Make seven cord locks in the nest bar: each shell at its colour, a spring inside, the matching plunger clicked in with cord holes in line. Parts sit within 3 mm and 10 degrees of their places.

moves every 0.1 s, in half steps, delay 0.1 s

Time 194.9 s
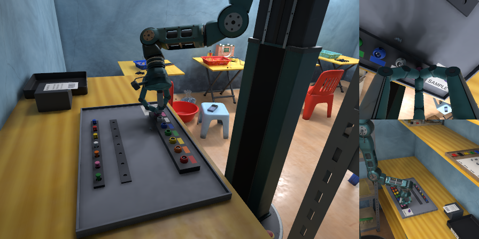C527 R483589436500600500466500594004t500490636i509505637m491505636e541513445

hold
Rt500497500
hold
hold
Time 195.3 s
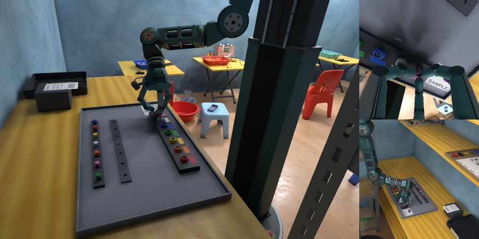C527 R484589436500600500466500594015t500484637i514508637m486508637e541513445

R500494500
R500486500
R500472500
R502462499
R500464500
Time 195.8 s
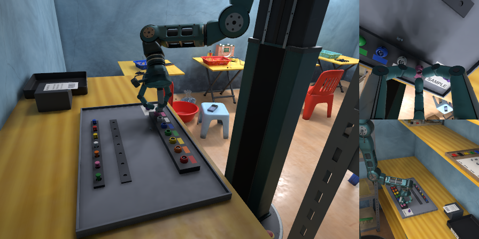C527 R483585436500600500466500594015t500484637i514508637m486508637e542513445

R500476500
R500488500
hold
hold
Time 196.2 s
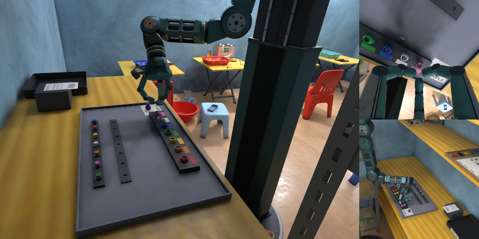C527 R484580436500600500466500594015t500484637i514508637m486508637e543513445

hold
Rt500497502i502501502m498501502
Rt500483512i515508512m485508512
Rt500461518i536521519m464521519
Rt500444514i547527514m453527514
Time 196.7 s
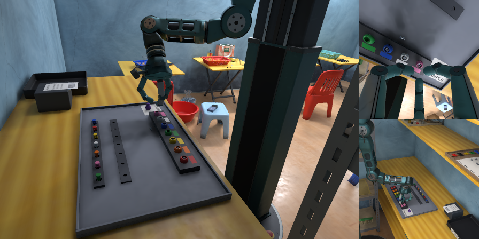C527 R484580436500600500466500594046t500468648i527516648m473516648e543513445

Rt500452505i543525505m457525505
Rt500467498i529517498m471517498
Ri515509497m485509497
hold
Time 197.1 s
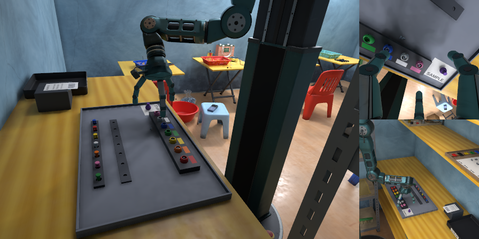C527 R484580436500600500466500594147t500417653i571541653m429541653e543513445

hold
hold
Rt500511500i496497500m505497500
R499500498t500513500i491495500m510494500
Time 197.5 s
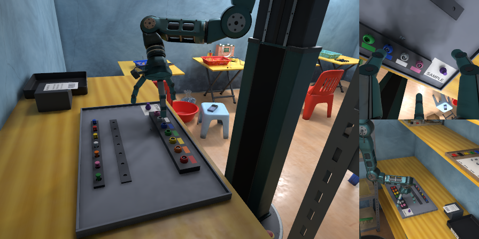C527 R484580436500600500466500594148t500417653i572541653m428541653e543513445

R499500496503498501500t500512500i490494500m510494500
R498500494t500507500i491495500m509495500
R497500492504498501500t500505500i491495500m510495500
R497500491505496503500t500504500i491495500m510494500
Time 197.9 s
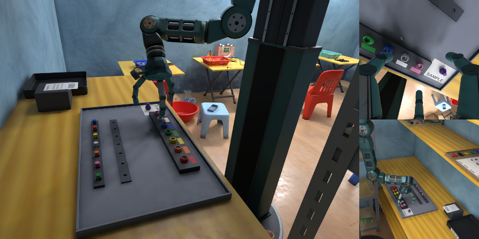C527 R483580435499600502465498594121t500431653i560535653m441534653e543513445

R498500488505496503500t500505500i491495500m510494500
R499500490505496503500t500506500i491495500m510494500
R499500490507496502500t500507500i490494500m510494500
R499500490t500508500i490494500m510494500
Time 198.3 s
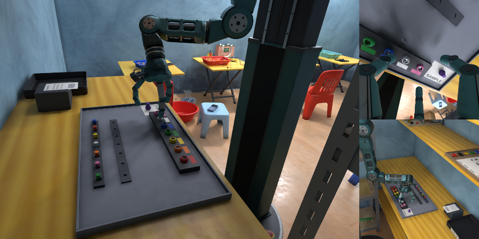C527 R483580433497600507462493592099t500438653i549528653m453527653e543513444

R498500488505498503500t500508500i490494500m510494500
R496500489505496503500t500508500i490494500m510494500
R497500491505496503500t500508500i490494500m511494500
R497500491505496503500t500508500i489494500m511494500
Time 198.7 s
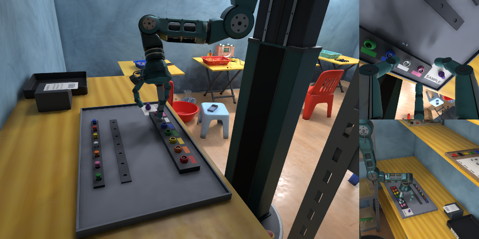C527 R482580431495599510460489591074t500448653i537522653m465520653e543513444

R499500490505496503500t500511500i489494500m511494500
R499500490505496503500t500512500i489494500m511494500
R498500488505498503500t500512500i490494500m505497500
R496500489505498503500t500513499i495497499m505497499
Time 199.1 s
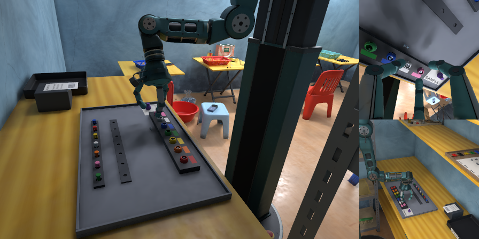C527 R482580429493599514458484590047t500461653i525514653m476514653e543513443

R497500491505496503500t500513499i496498499
R499500490505496503500t500503499i496498499m505497499
R499500490505496503500t500505498i489494496m510494496
R499500490505496503500t500503500i499500500m500500501
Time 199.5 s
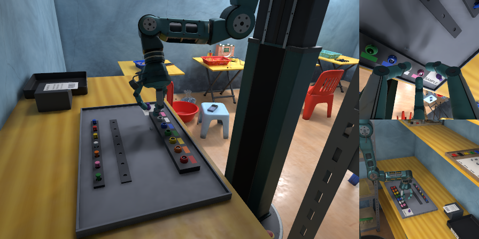C527 R481580427491598518456480588032t500470652i519511652m481511651e543513442

R497500491505496503500t500503501i502501501m498501501
R497500491505498503500t500502501m495503502
R498500488505498503500t500502500i498499500m502499499
R498500488505496503500t500502500i501501500m499501500
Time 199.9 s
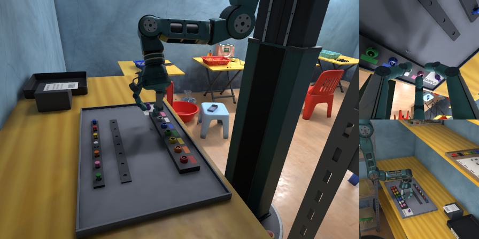C527 R480580425489597522455476586031t500474652i520512652m480512652e543513442

R497500491506496504500
R497500491506496504500
R499500490505496503500
R499500492504498501500
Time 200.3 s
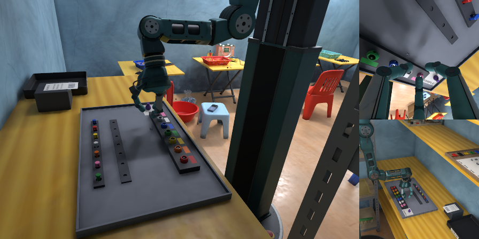C527 R480580422485596525453471583032t500476652i521512652m479512652e543513441

R498500494503498501500
hold
R499500498501500502500
R499502498
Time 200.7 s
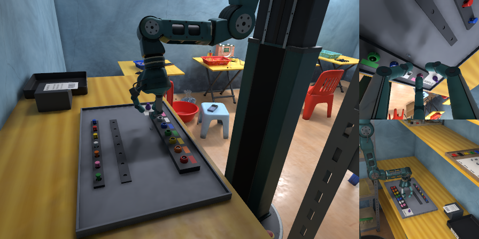C527 R479580422484595526453469582032t500476652i521512652m479512652e543513441

R499508498
R500516500
R500516500
R500512500
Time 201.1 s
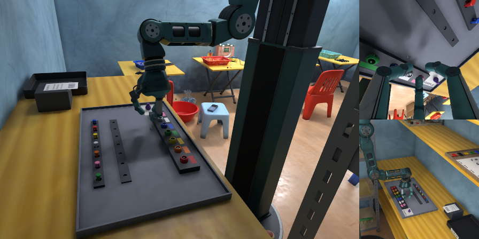C527 R480583422484595527453469583032t500476652i521512652m479512652e542513441

hold
hold
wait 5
R500502500
R500506500
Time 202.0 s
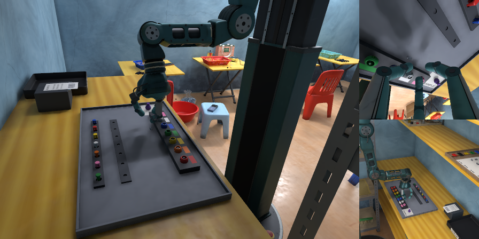C527 R479584421484595527453469583032t500476652i521512652m479512652e542513441

R500512500
R500516500
R500518500
R500518500
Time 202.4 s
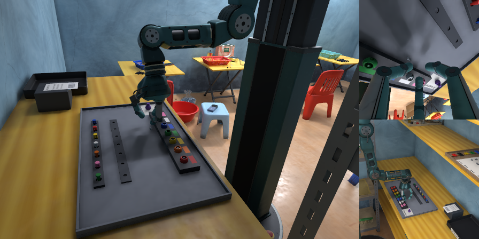C527 R480587422484595527453469583032t500476652i521512652m479512652e542513441

R500514500
R500508500
hold
hold
